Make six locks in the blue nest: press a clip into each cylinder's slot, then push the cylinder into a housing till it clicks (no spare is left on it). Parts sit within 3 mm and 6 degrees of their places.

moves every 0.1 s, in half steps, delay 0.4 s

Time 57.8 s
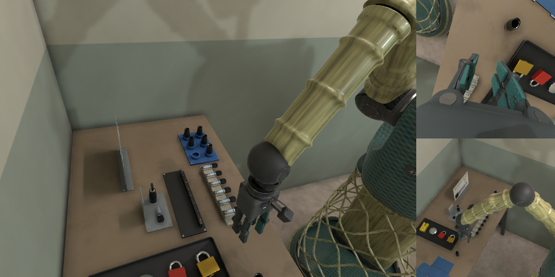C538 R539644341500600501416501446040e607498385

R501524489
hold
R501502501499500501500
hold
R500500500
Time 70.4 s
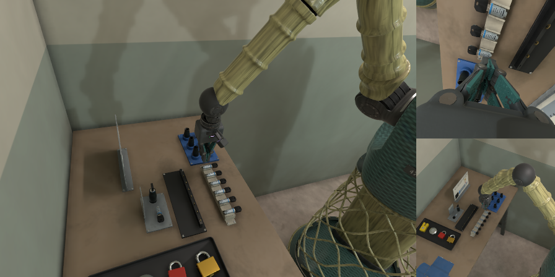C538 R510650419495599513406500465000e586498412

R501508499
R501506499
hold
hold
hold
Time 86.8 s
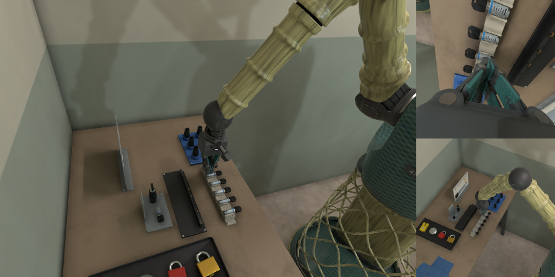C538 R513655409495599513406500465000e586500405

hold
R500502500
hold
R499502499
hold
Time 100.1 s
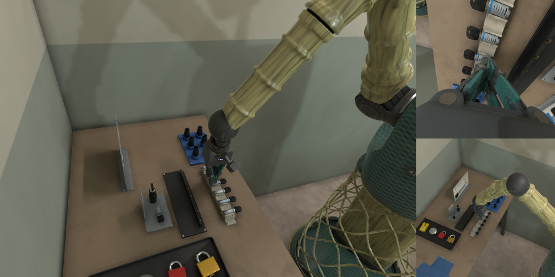C538 R517657399495599513406500465000e590502398

hold
R500502503
hold
hold
hold
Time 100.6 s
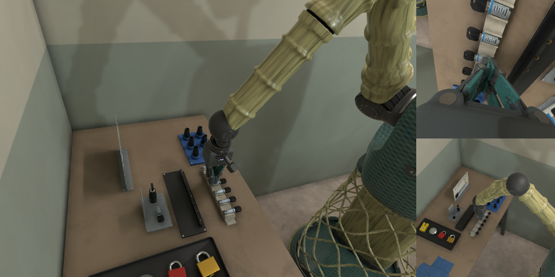C538 R517657399495599513406500465000e589502398

R500502500
hold
hold
hold
R500498500
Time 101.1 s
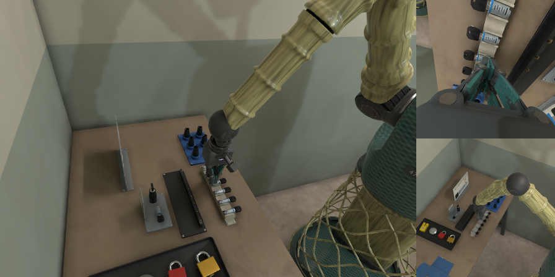C538 R517657399495599513406500465000e589502398

R497494500
hold
hold
hold
R500500500500500500510
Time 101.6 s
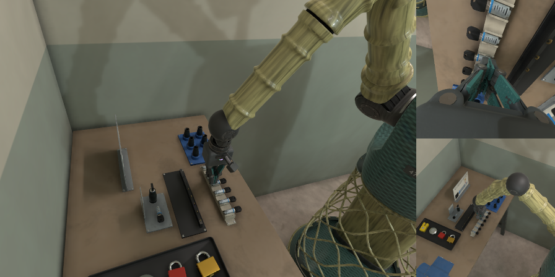C538 R517657399495599513406500465000e590502398

hold
hold
R501494499
R501490499
R500488500500500500492
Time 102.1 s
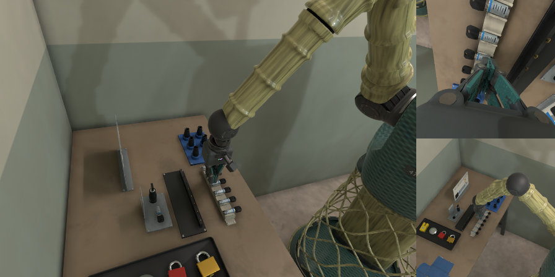C538 R516656399495599513406500465000e590502398

R496494501
R492498500
R489500497
R489500497
R494504500
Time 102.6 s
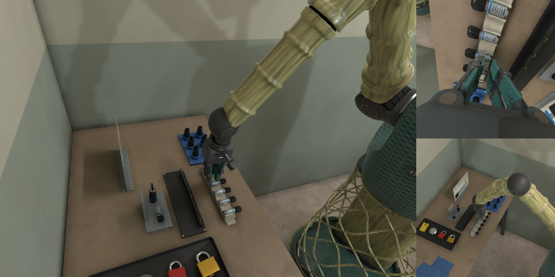C538 R516655399495599513406500465016e591501398

R499508501
R500510500
R501508499
R501506499
hold
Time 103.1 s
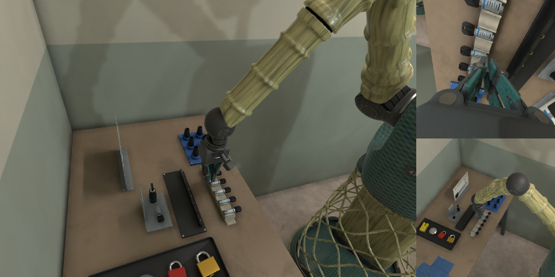C538 R514655399495599513406500465006e589502398

hold
hold
R499484499
R490470495
R465472485
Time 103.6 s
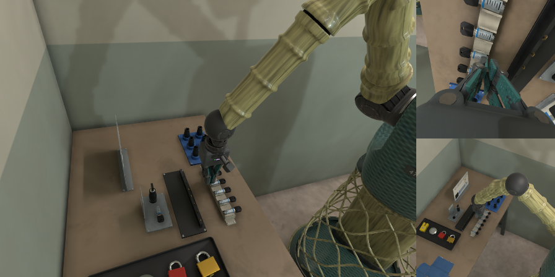C538 R514657399495599513406500465006e588503398

R443488476
R435500473
R442504474
R458498481500500500500
R474498489
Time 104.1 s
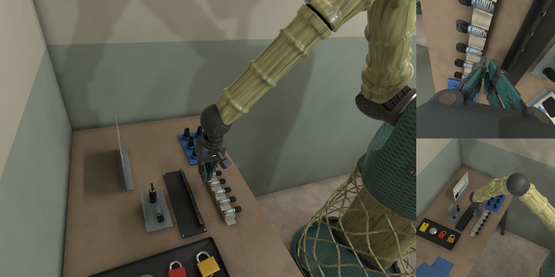C538 R509652397495599513406499465006e589502398

R486500494
hold
hold
hold
R503510497500500500505
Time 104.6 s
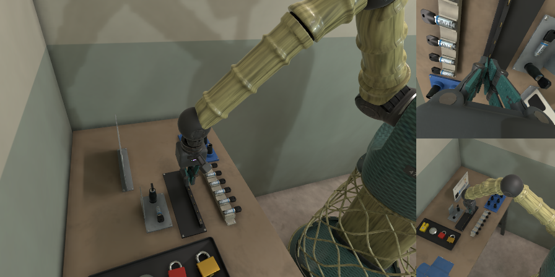C538 R497652392495599513406500465006e583508395

R503522494
R502524496
R500518497
R501510499
hold
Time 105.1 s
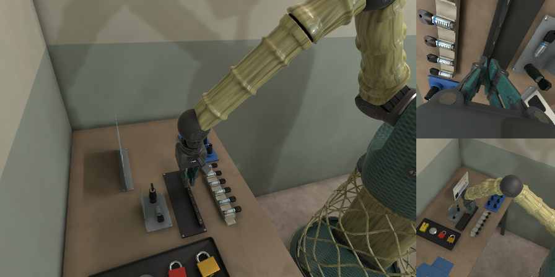C538 R497654392495599513406500465011e582509395

hold
R500500500
hold
hold
R501500499500500500489
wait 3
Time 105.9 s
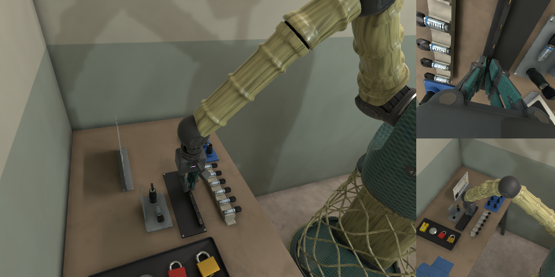C538 R497658391495599513406500465011e581512394

R500496500
R500492500
R504482502e508488509
R511468501e518476511
R531464499e534468505
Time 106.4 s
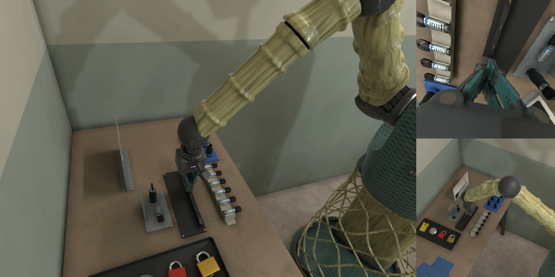C538 R497658391495599513406500465000e581512394

R562474498e548462497
R581488497e553462493
R582494499500500500500e550466493
R567496499500500500500e541474495
R547498498e528482499
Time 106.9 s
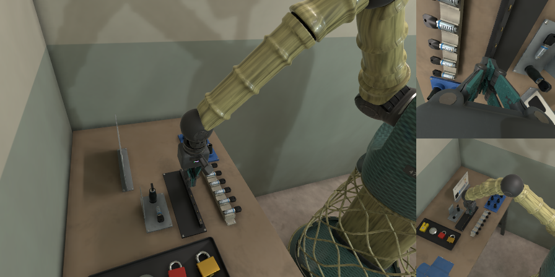C538 R499653391495599513406500465000e585507395

R528498499
hold
hold
R500500500
hold
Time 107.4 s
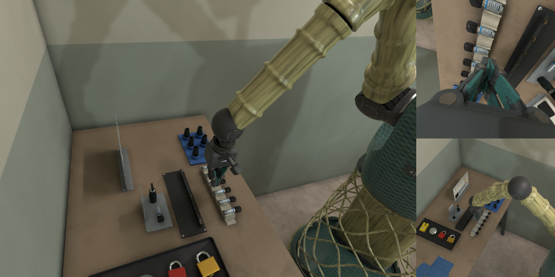C538 R519650390494599513406499465000e597499393

hold
R501510499
R501522499
R500524497
R501518499
